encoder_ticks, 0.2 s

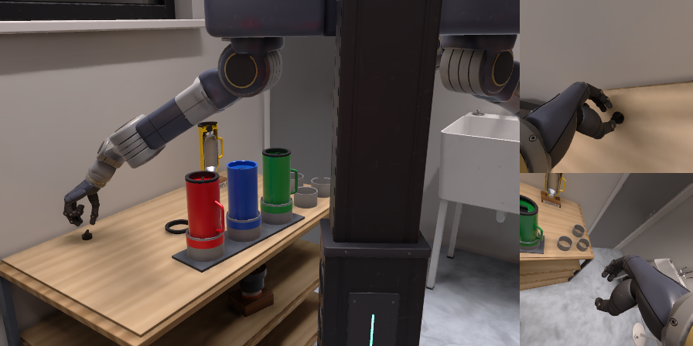R joints 53 67 -63 114 56 -91 29, 476 -183 361, 0 0 -100, 96 28 0, 43, tips 15 17 124, 24 76 125, 6 76 125, -10 40 66, -22 39 59. L joints 74 59 -81 36 27 -53 73, 389 725 67, 1 -2 -100, 1 -100 2, 24, tips 15 -27 124, 24 -66 126, 6 -66 125, -10 -40 66, -22 -39 60. Torso joints 669. Base. Camera -827 140 615, 95 6 -31, 6 -100 -1
2653,2809,1328,3350,2691,1011,2383,43,15,17,124,24,76,125,6,76,125,-10,40,66,-22,39,59,2892,2714,1132,2458,2353,1445,2875,24,15,-27,124,24,-66,126,6,-66,125,-10,-40,66,-22,-39,60,669,0,0,2048

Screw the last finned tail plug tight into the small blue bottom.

2654,2809,1328,3351,2691,1011,2383,44,15,18,124,24,76,125,6,75,125,-10,40,65,-21,39,60,2887,2714,1131,2453,2346,1438,2888,24,15,-27,124,24,-66,125,6,-66,125,-10,-40,66,-21,-39,60,669,0,0,2048
